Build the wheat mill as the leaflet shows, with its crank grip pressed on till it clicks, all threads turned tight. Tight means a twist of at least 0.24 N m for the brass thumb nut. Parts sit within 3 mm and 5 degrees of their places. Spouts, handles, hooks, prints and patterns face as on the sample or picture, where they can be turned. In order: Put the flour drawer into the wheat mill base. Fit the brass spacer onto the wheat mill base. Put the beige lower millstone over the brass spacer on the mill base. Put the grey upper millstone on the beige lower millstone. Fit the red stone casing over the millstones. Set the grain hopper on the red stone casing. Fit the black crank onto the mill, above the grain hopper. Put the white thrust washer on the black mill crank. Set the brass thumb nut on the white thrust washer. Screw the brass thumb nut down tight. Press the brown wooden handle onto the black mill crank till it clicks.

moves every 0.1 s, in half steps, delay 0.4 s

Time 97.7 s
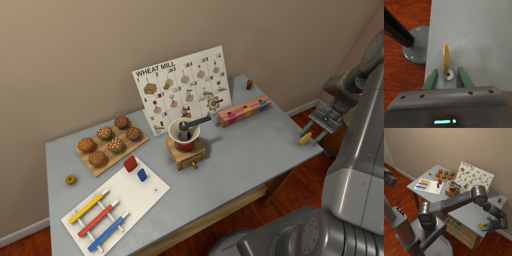C552 R623692377454584471447500585049e611569350

R500498496500500500473
hold
R504494502
R514484508
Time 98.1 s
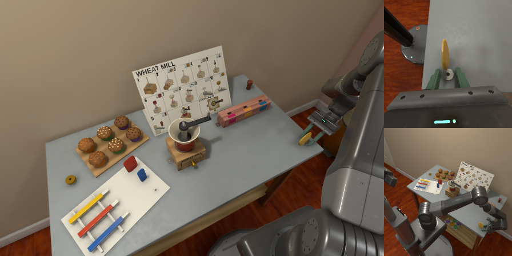C552 R623692377454584471447500584026e612570350

R524462514
R528432518
R524406514
R510388504
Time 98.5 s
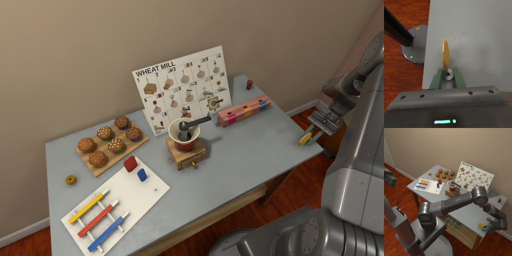C552 R624691377454584471446500584026e612570349

R492382498
R474382494
R448396491
R420416487
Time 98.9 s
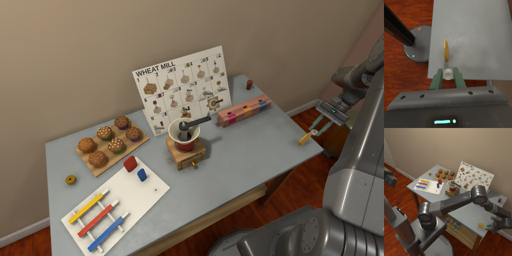C552 R629675381454584471447500585026e611560344

R400438483
R390454483
R384466484
R382474482
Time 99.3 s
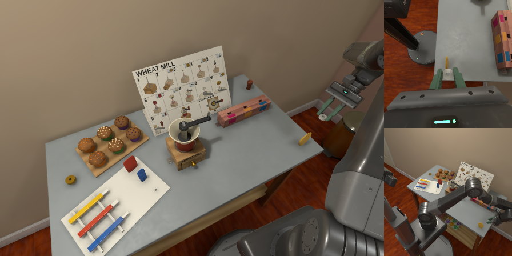C552 R621652379454584471447500585026e602544335

R380478482
R380476482
R382476482
R382476482
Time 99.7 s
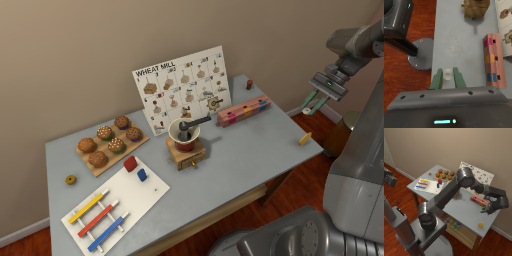C552 R597642376454584471446500584026e587533328

R382476480
R380476480
R380476482
R382476482
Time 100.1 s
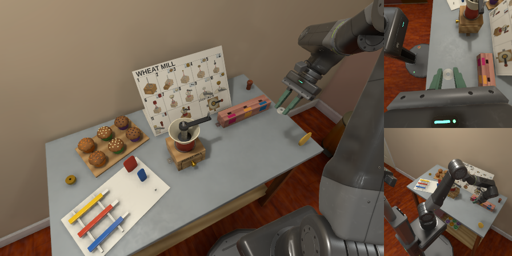C552 R570638372455584471446500584026e574527321

R382476484
R382476484
R382478482
R382476482
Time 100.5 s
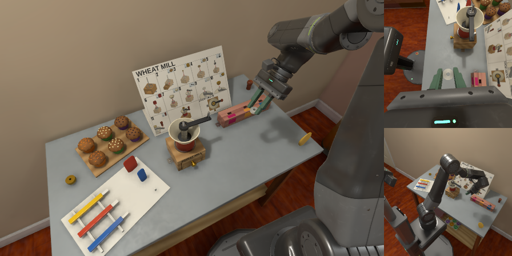C552 R541632368455584471446500584026e563523314

R382478482
R382486482
R394504485
R416526487
